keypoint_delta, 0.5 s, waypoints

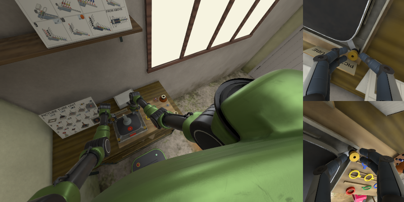R -149 936 462, 10 97 20, 45 -23 86, 29, tips 0 -24 146, 12 23 147, -12 23 147. L -376 936 357, 17 97 15, -74 23 -64, 29, tips 0 24 145, 12 -22 147, -12 -23 147. Base. Camera 1820, 0 85 52, 100 0 0

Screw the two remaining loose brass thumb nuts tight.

R500500500511495522487506478t500508500i500493500m500493500 L500500500508498507490503492t500494500i500507500m500507500 B500500500
